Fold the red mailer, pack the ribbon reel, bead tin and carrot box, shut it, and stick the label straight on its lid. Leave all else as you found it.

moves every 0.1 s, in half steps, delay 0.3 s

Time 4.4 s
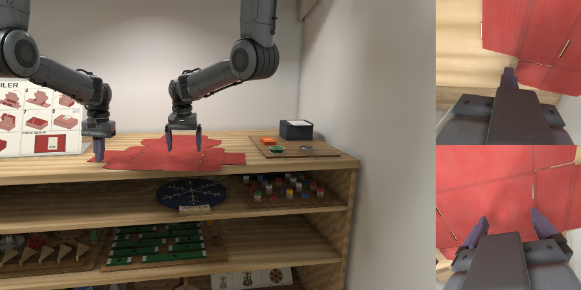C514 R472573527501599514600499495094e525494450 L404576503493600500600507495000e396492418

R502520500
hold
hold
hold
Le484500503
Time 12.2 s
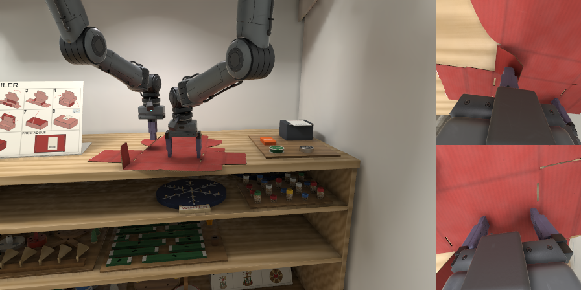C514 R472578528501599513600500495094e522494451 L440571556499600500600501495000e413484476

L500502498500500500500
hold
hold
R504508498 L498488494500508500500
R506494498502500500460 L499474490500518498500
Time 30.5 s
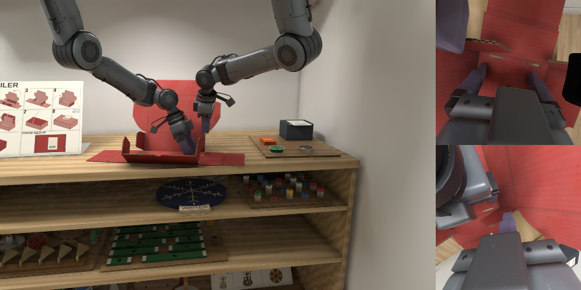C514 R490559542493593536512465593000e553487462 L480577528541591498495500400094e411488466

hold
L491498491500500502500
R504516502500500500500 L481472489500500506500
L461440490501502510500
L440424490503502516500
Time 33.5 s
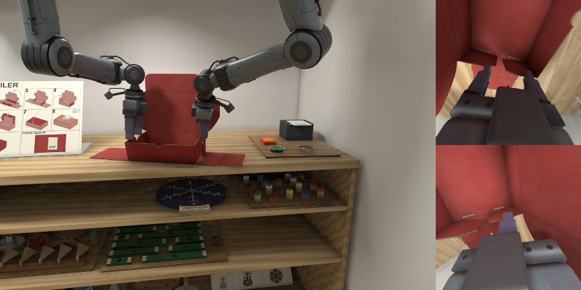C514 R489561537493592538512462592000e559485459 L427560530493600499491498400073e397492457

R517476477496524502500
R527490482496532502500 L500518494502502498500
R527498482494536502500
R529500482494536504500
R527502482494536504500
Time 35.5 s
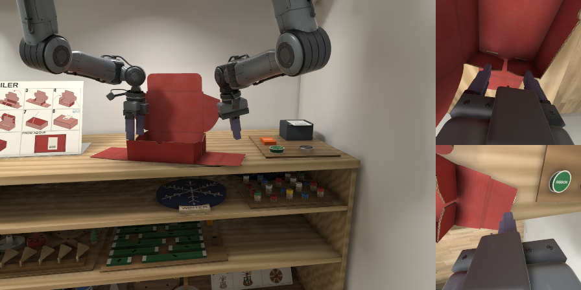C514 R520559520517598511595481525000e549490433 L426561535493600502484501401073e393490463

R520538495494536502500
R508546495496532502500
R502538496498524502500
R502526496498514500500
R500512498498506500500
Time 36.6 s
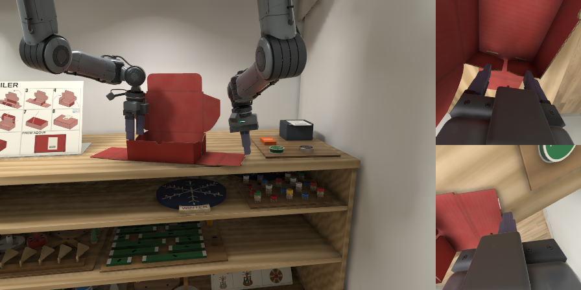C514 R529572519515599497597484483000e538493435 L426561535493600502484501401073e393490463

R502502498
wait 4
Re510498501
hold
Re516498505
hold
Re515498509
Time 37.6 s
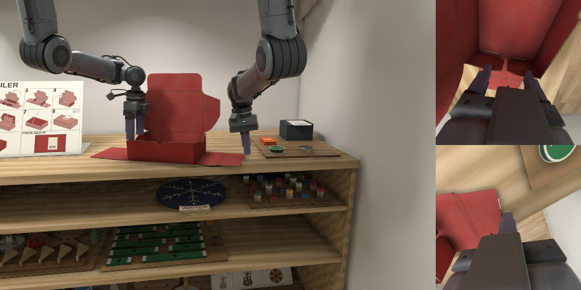C514 R528573519515599497597484483000e538493435 L426561535493600502484501401073e393490463

R498502496
R501514490500504500500e516498507
R493532478500508500500
R495532484
R497522492
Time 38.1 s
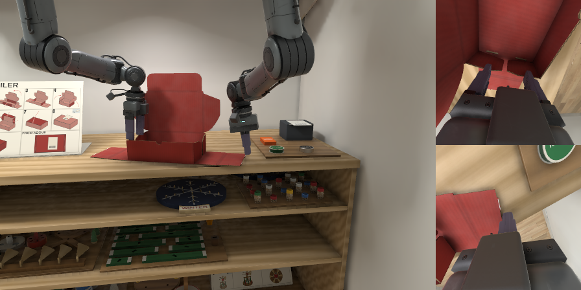C514 R529572519516599497597484483000e542492437 L426561535493600502484501401073e393490463

R492510501
R484504501
R482502503
R488500499
R488490499502500504500
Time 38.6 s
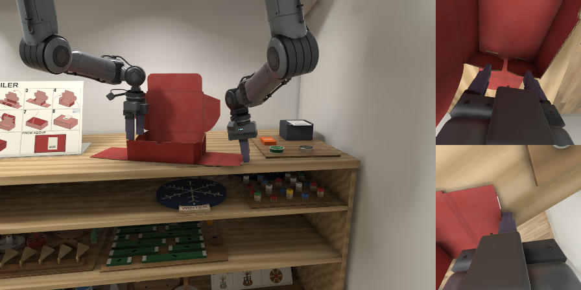C514 R528579516516599497597484480000e545492438 L426561535493600502484501401073e393490463

R486474501501500508500
R478458503501498512500
R466450506505498518500
R453450509506500526500
R443454510506500532500
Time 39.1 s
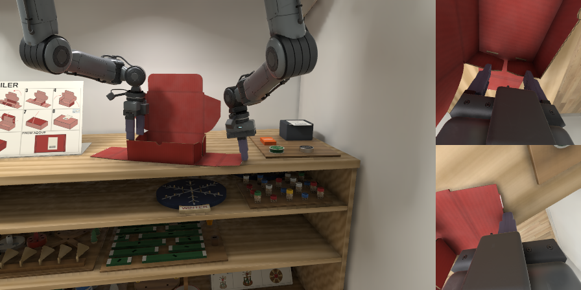C514 R526576516515599497597485479000e543492437 L426561535493600502483501401073e392490463

R431470512508498537500
R427490513510500537500
R447514509506500526500
R468534504
R490544499
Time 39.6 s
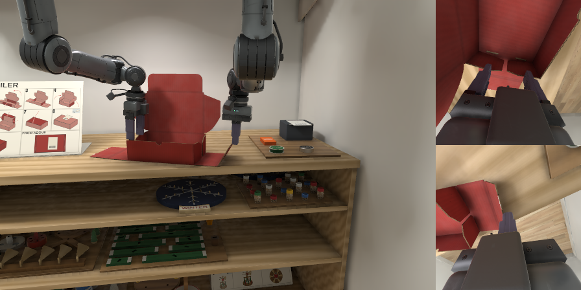C514 R515563519491600502597509480000e520493431 L426561535493600502484501401073e392490463

R502542496
R504514496504502500500
R498480500510502497500
R490462505513502491500
R481454509515502487500
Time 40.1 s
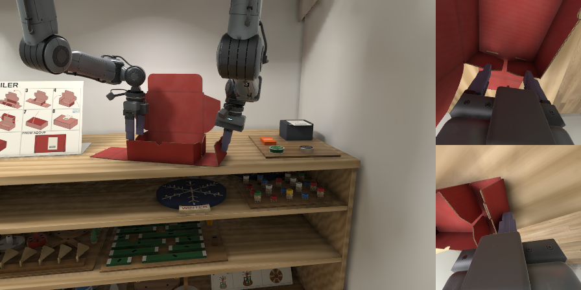C514 R508571520480598504596521480000e516493433 L426561535493600502484501401073e393490463

R467454512515502483500
R457456513515502479540
R465466510511502481540
R480478503505502486540
R490486501502500492540
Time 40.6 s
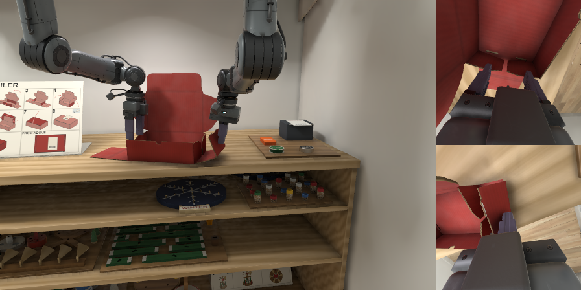C514 R504562522490598516597513480000e528493427 L426561535493600502484501401073e393490463

R498492500500500494540
R500494498498500496540
R498494498498500498540
R496496500500500498540 L501518490
R496498500500500498540
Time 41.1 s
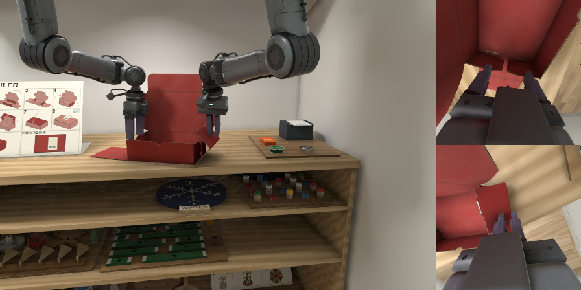C514 R499556523503598521598501480022e544492435 L426561535493600502484501401073e393490463

R492498499500500500529
R486500501
R474502502
R464504506
R472504504
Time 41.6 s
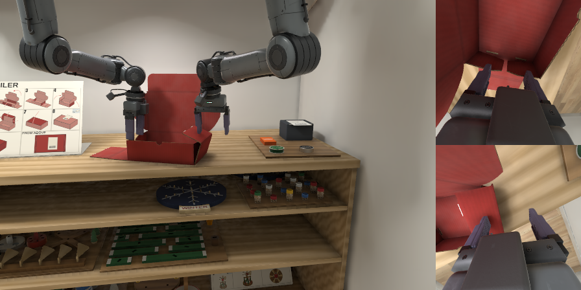C514 R498555524505598520598500480093e545492437 L426561535493600502484501401073e393490463

hold
hold
hold
hold
R498502496
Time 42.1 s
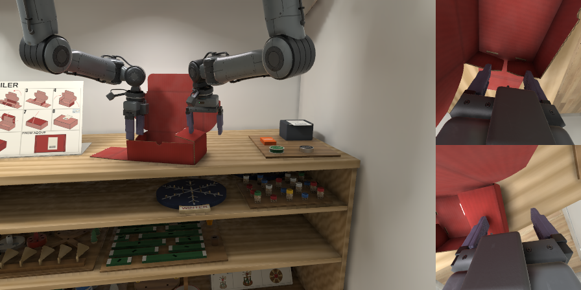C514 R492555525504598520598500480094e543492441 L426561535493600502484501401073e393490463

hold
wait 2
R494512500501500512500
R488520503505500522462
R484524505506500526500
R481520509506500524500
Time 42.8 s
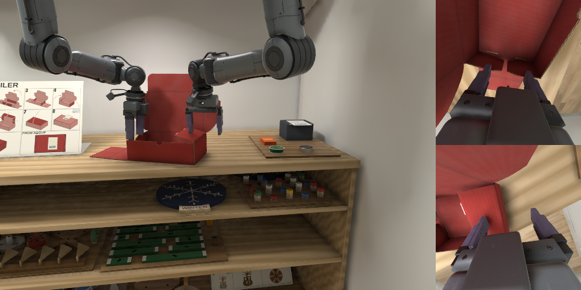C514 R491556525503598521598501480094e543492441 L426561535493600502484501401073e393490463

R477514511505502514500
R473508512506502502500
R475504512
R479506509504502496500
R488508505506502492500
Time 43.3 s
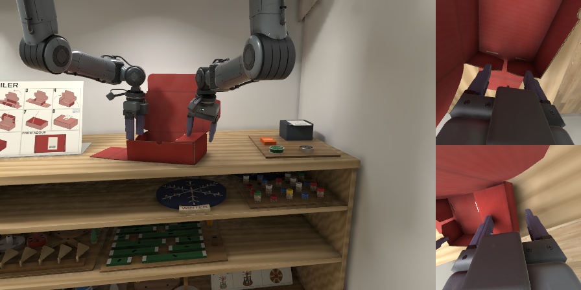C514 R485560527484595526596521480064e530493431 L426561535493600502484501401073e393490463

R496512500507502490494
R500514498507502488500
R500516498509502489500
R500518496509500489500
R496520496511500489491
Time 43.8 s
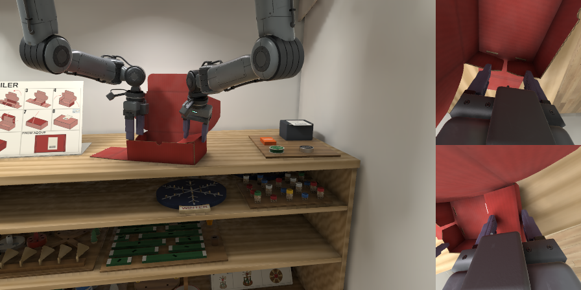C514 R482562529491595531596516479056e536493438 L426561535493600502484501401073e393490463

R498520496511500487500
R494522496511500487500
R496522496511500489500
R498526494511500487494
R498524494509500487500e492496540
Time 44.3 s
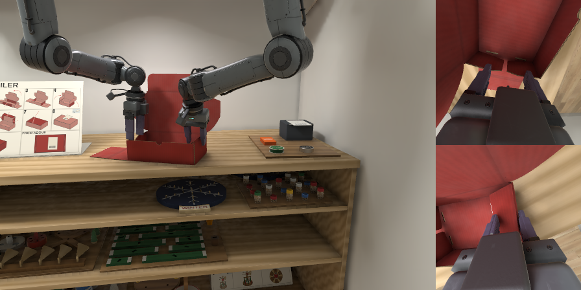C514 R483565529504592540598504479044e545492449 L426561535493600502484500401073e393490463

R496524494509500489500
R498524494507500490500
R498520494506500492500
R498518494504498492500
R502520492502498492490
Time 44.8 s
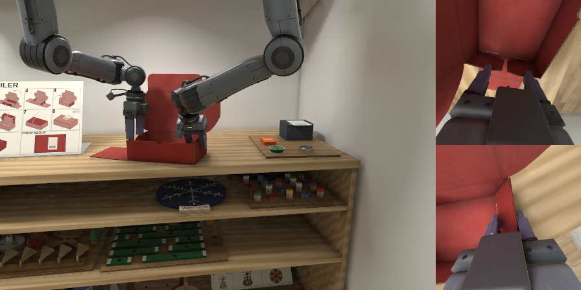C514 R485570529516586548598494479039e545490459 L426561535493600502483501401073e393490463

R511520491502500496490
R517518489500502498469
R519512489
R519512491
R514518493
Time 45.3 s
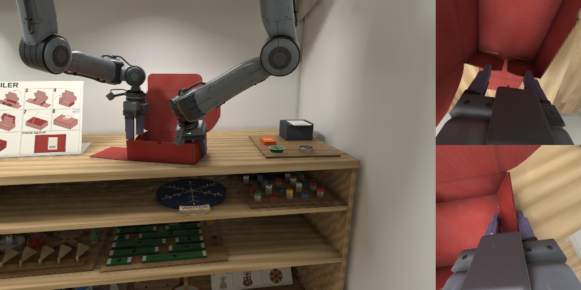C514 R485573529519583552597491480038e543490461 L426561535493600502484501401073e393490463

R506522494502498496492
R500524496
R500522496500500492503
R498502496500500500500 L498500496500500500500
hold
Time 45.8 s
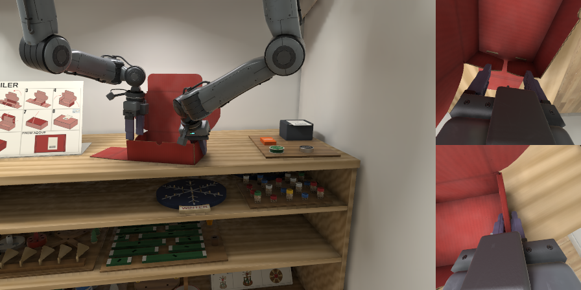C514 R488574528517584551598493479015e545490459 L426561535493600502483501401073e392490463

R500498500 L500504498
hold
hold
R500510502502500494490 L504516492
R502518504503500490497 L507524488498502498500
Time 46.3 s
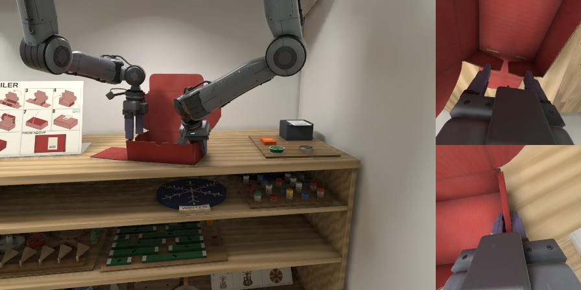C514 R487574527516585551598493480019e546490458 L426561535493600502484501401074e393490463

R500518502 L507526486
R500518502
R500520502502500496507
R500524502502500496509
R500526502
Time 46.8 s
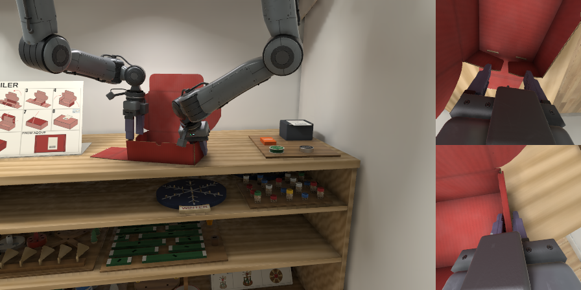C514 R488574528519584551597491480020e544490460 L426561535493600502483501401073e392489463

R500528504504500496490
R500528504504500494500
hold
hold
R500526504506498492491
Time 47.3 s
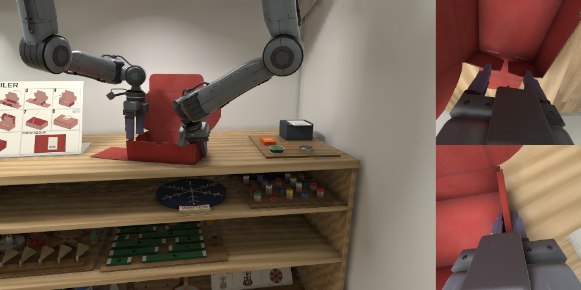C514 R488575527518585550598491480020e544490459 L426561535492600502483501401073e392490463

hold
R500526506506498492506
hold
hold
R498526506507496490500
hold
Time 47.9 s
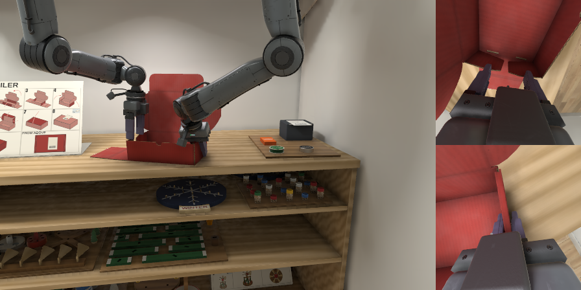C514 R488575527518585549597493478017e544491458 L426561535492600502483501401072e392490463

hold
R500512502 L503494488
R500500500506504492487 L503468488498498498460
R500500500 L494468496500492500460
L488484503502484500460
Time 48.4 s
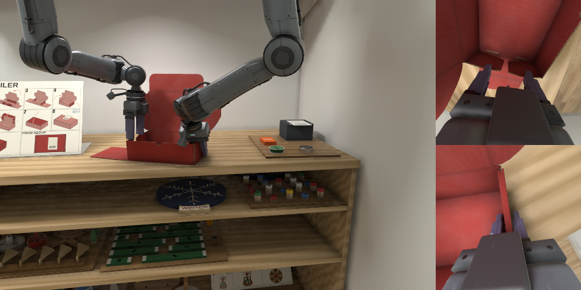C514 R487575527517585550598492481023e544491459 L426561535493600502483501401072e392490463

R498506500 L482498503502476500460
R500506498 L478500505504468500500
R514508495 L476502506504464502460
R531508492 L478502507504464502460
R541508491502502494494 L480502507504464500466
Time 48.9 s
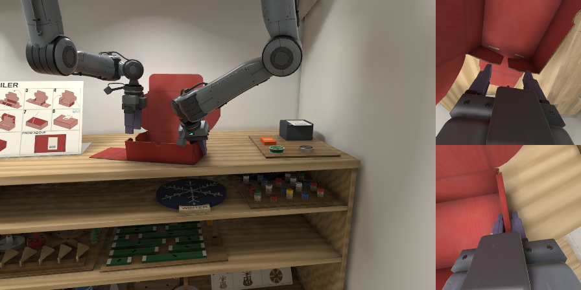C514 R487574528519584551597490479017e543491460 L425556535493600502494501400063e398492459

R541510493 L480502507506464500500
R528514494 L478502507506464500500
R516518497 L478502507504464500500
L478502505504464500500
L478502505504464502500
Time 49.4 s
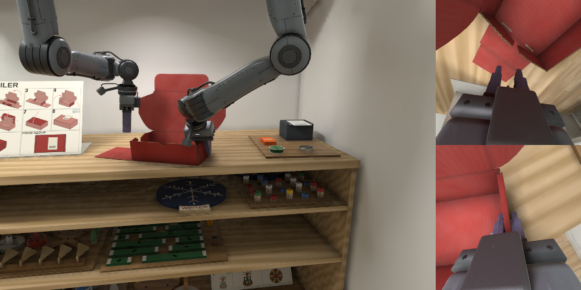C514 R493574526518584552597492478016e549490457 L418556537491600503529505404023e395492457

L478502507504464502500
L475506508504464500500
L463514508506464500500
L455522511506466500500
L451528513504466500500
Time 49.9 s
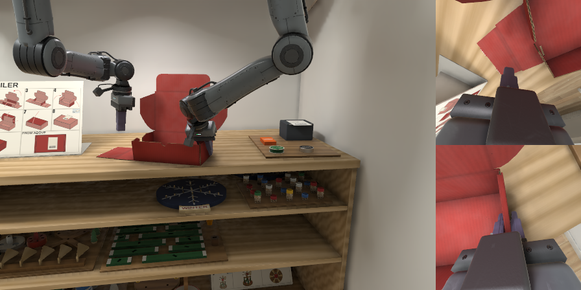C514 R493574526518584552597492479015e549489457 L412556539489599504559509420000e393492455

L449530515504464502500
L451532513504464502500
L457534511506464500500
L476536506506464500500
L490538499504466502500
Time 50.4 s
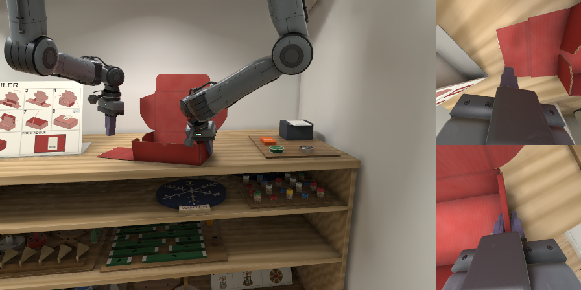C514 R493574526518584552597492479015e549489457 L400562542487599504583513445000e387491457

L498532498504474500500
L500524498502482500500
L500512498500490500500
hold
hold
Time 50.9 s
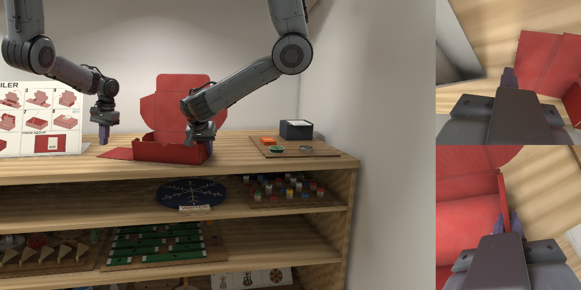C514 R493574526518584552597492479015e549489457 L393571544485599504596515475000e384490459

L502502498
R510518497 L500502500
R506518498 L496506508502502502500
R502518500 L493514516502504502500
L495526512
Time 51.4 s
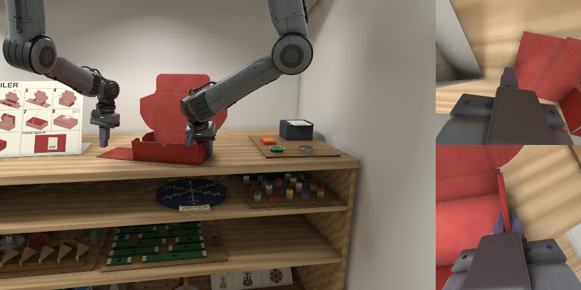C514 R493574526518583552597492479015e549489457 L393573544485599503597515479000e385490459

L500532504
R502518500 L510522497
L518506495
L516504495
L512502495
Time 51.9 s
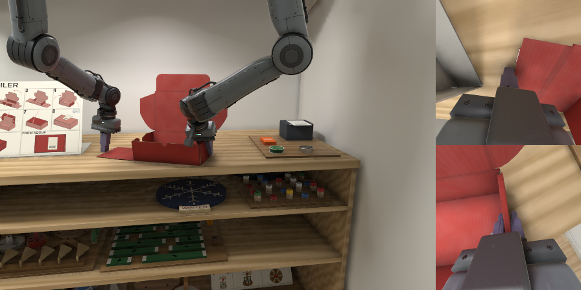C514 R493574526518583552597492479015e549490457 L393579546484599504596516477000e384488464

L512488495500500496500
L516472495499500492500
L524458494497500486500
L537454490495502480500
L551454487494502472500
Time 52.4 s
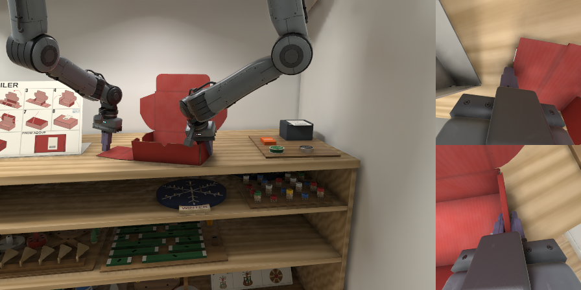C514 R493574527518583552597492479015e549490457 L394576546484599504596516478000e385489463

L561460484492500465500
L573478481490500463500
L575498481492500465500
L555524483494500476500
L523538491497500488500
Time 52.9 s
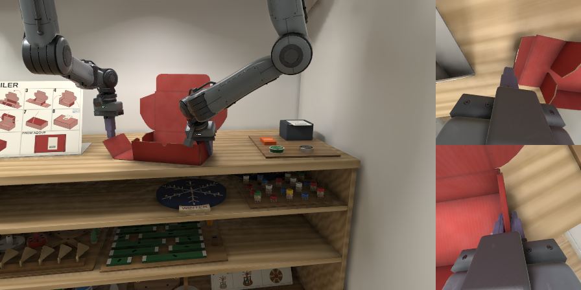C514 R493574527518583552597492478015e549489457 L403563544506600499597494477000e396491458

L504544496
L496536500502500502500
L496508502506498502500
L500478500512498499500
L510460499516498501500
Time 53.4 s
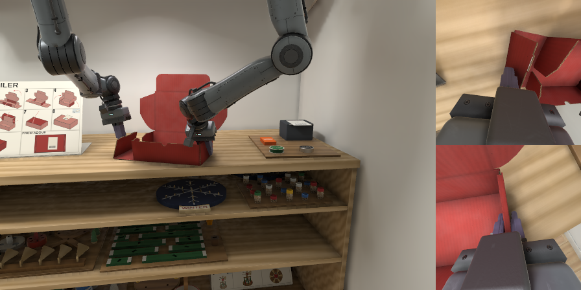C514 R493574527518583552597492478015e549490457 L413571542520598496595479477000e404491460

L522454497520496507500
L536454496521496513500
L542458495521498515540
L534468496517500511540
L518480497509500509540
